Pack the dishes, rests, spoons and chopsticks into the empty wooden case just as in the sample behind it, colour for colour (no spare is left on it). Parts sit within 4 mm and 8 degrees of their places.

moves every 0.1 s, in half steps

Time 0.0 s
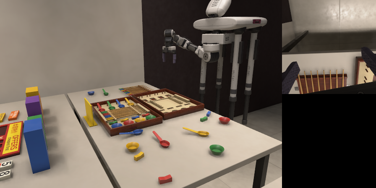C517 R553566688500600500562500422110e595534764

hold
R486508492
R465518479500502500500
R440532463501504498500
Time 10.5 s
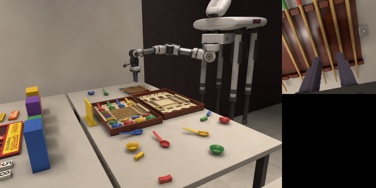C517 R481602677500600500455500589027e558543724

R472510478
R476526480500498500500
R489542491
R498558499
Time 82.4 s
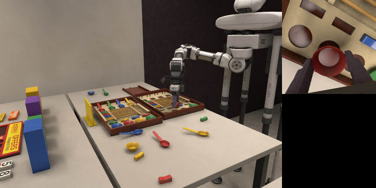C517 R547607542500600500535500594056e576539627

R503514499
R503528499
R503534499
R501532498
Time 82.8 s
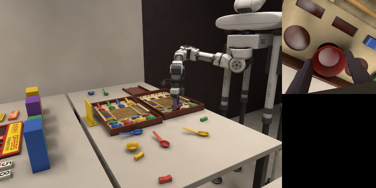C517 R547613542500600500535500594056e576541627

R501524498
R500516500500500500510
R500508500500500500506
R500504500
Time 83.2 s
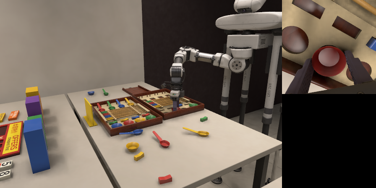C517 R547616542500600500535500594056e575543627

hold
hold
hold
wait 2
R500468500
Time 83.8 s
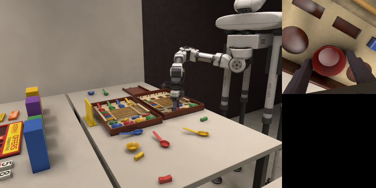C517 R547616542500600500535500594062e575543627

R503438497501498498500
R519434484500482500500
R539454468500464500500
R561474451500450500500
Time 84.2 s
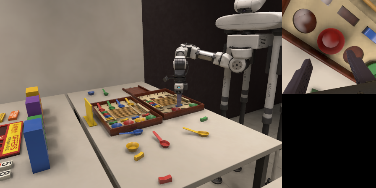C517 R553604537500600500519500598062e576537625

R575486437500440500474
R590494426500432500500e470506445
R599500421501426498500e466510430
R595508424501428498500e466514424
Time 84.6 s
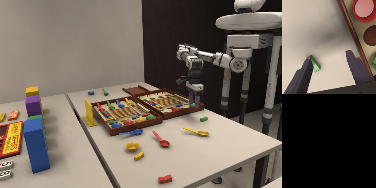C517 R572603522500600500469500595052e570538614

R580516435500438500500
R554522457500456500500
R529524477498472499500
R510516491
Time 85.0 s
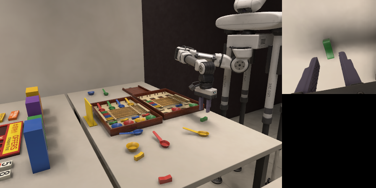C517 R582607514500600500443500582036e566540602

R503506497500496500500
hold
hold
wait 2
R497500501
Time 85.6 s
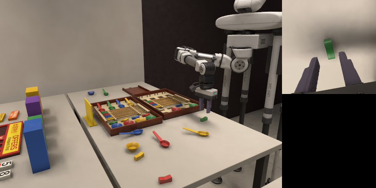C517 R582608513500600500443500582036e565541602

hold
hold
hold
R500524500500500500495
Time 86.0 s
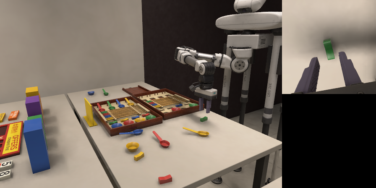C517 R581608514500600500443500582036e565541602

R501546503498502499500
R502554501
R500546500
R500530500
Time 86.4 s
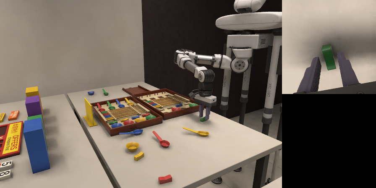C517 R581618514500600500444500583031e565546602

R500516500500500500478
hold
hold
hold
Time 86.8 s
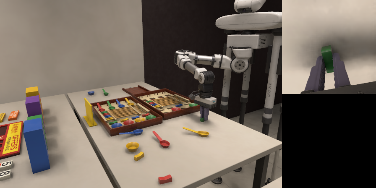C517 R581619514500600500444500583015e564546602

R500482500
R497462503
R480436511500502500500
R461422523500504500500
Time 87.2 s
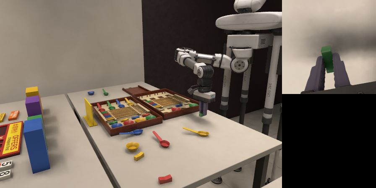C517 R579610515500600499444500583015e565543604

R432436540502506501500
R407464553502506501500
R395486563501506498500e521512560
R392496564500506500500
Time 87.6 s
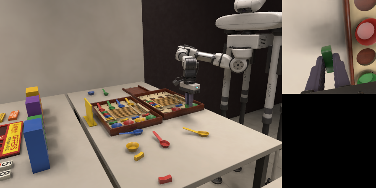C517 R560603527501600500448501585015e570540615

R392500564500506500500
R390502564502506501500
R392504564500506500500
R397508562499506502500
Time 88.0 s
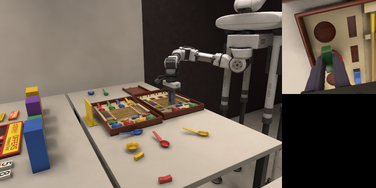C517 R537603540501600500452501588015e573542622

R412518553499506502500
R432528540
R461530521502502501500
R486526507
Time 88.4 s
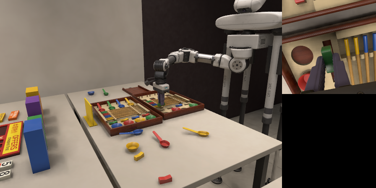C517 R525608547501600500454500589015e573545624

R500518500
hold
R500500500
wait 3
R501512498
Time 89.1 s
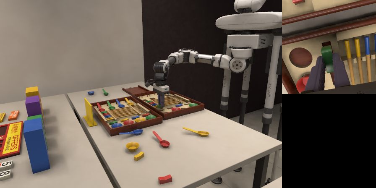C517 R525610547500600500454500589015e573546624

R503524499
R503530499
R500528500
R500520500
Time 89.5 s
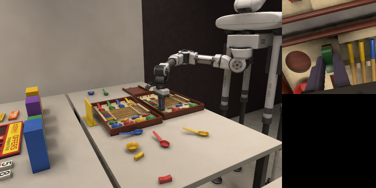C517 R526615547500600500454500589015e573549624

R500512500499500502510
R500506500499500502508
R500504500
hold
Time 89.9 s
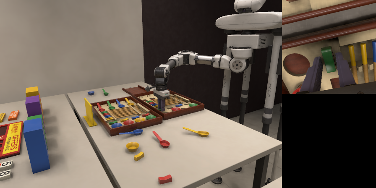C517 R526617547500600500454500589025e573550624

hold
hold
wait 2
R500474500
R502448494501502498500
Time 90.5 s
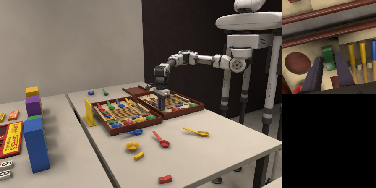C517 R526614547500600500454500589023e573549624

R515436467500514500500
R530444430500526500500
R543464403500534500500
R549484388500538500517
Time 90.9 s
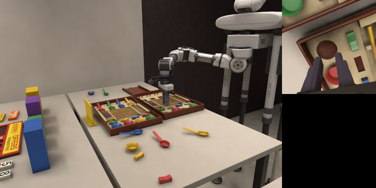C517 R532604532500600500472500596023e570542616

R553496384500540500500e470494414
R554500382500540500500e472500409
R554502382500540500500
R552502381500540500500
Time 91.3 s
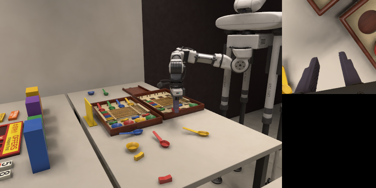C517 R544604507500600500500500600040e564541598

R552500383500540500500
R551500385500538500500
R546502398499534502500
R538504416499528502500
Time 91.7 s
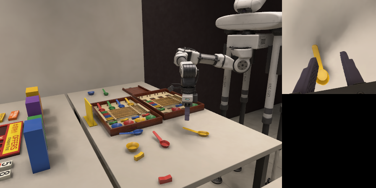C517 R554604484500600501526500597040e563540576

R527504444500520500500
R517506464498512499500
R507504483498506499500
hold
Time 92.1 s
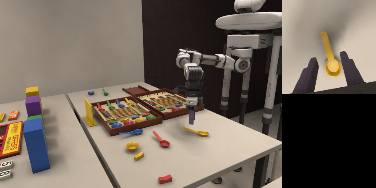C517 R557605478500600500534500594040e564541568

hold
R510504496500500500490
R522510489
R519524490
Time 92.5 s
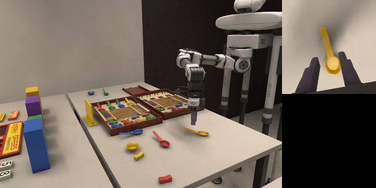C517 R559606477500600500534500594034e564541567

R508538497
R500552500
R500556500
R500546500
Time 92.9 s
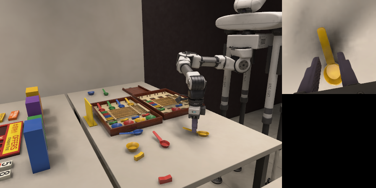C517 R560617476500600500534500594030e563546566

R500526500500500500479
R500510500
hold
hold
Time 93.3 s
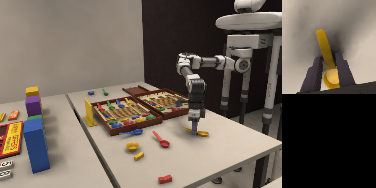C517 R560619476500600500534500594024e563547565

hold
hold
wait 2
R500480500
R499458504499500502500
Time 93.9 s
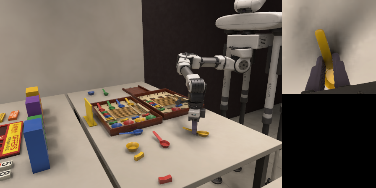C517 R560618476500600500534500594014e563547566

R497432525499506502500
R492422551500512500500
R488438588501516498500e499466588
R484466614501518498500e502478613
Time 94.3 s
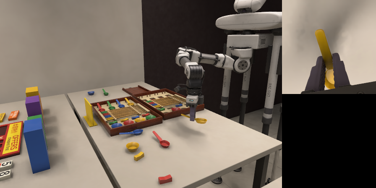C517 R559604486500600500540500591014e563539576

R483488629500518500500e508488624
R484496630500518500500
R484500630501518498500
R482500631501518498500
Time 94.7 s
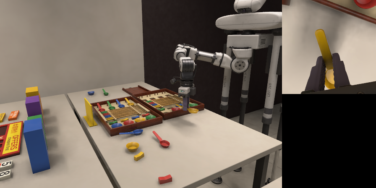C517 R555602513500600499552501585014e567536603

R482502631501518498500
R483500629502516501500
R483500629502516501500
R483500629500518500500e566502604
